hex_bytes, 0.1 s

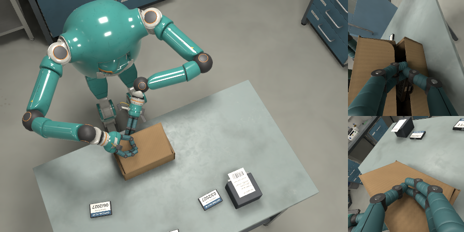R -152 1614 624, 74 67 -2, -38 40 -84, 0, tips 0 -4 145, 12 6 146, -12 4 147. L -186 1679 718, -25 55 -79, -13 79 59, 0, tips 0 2 143, 12 -4 146, -12 -3 146. Base. Camera 2620, 1 90 44, 100 -1 0

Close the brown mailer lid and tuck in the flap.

7C17FE817800800800FFF800800800800800800800800800800800800800800800FFF800800800800800800800800800800800800
